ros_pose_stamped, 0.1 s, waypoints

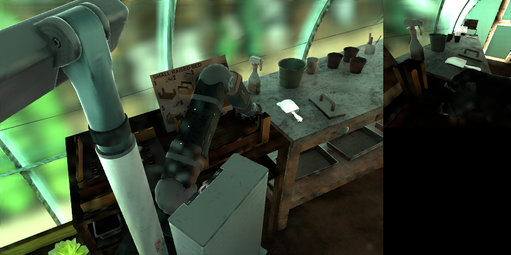R 255 -666 73, 53 -17 -83, -43 -90 -9, 24, tips 15 28 124, 24 67 125, 7 67 125. Base. Camera -337 301 908, 56 -55 -62, -75 -66 -10
pose: {position: {x: 0.2549, y: -0.6658, z: 0.0731}, orientation: {x: 0.930, y: -0.225, z: 0.289, w: 0.023}}
gripper: {position: 0.0243}
thumb: {thumb_x: 0.0153, thumb_y: 0.0275, thumb_z: 0.1244}
index: {index_x: 0.0242, index_y: 0.0670, index_z: 0.1251}
middle: {middle_x: 0.0068, middle_y: 0.0667, middle_z: 0.1250}
base: {forward: 0.0000, left: 0.0000, turn_left: 0.000}

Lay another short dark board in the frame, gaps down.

pose: {position: {x: 0.2545, y: -0.6660, z: 0.0737}, orientation: {x: 0.930, y: -0.225, z: 0.289, w: 0.023}}
gripper: {position: 0.0251}
thumb: {thumb_x: 0.0155, thumb_y: 0.0264, thumb_z: 0.1244}
index: {index_x: 0.0242, index_y: 0.0660, index_z: 0.1251}
middle: {middle_x: 0.0068, middle_y: 0.0658, middle_z: 0.1250}
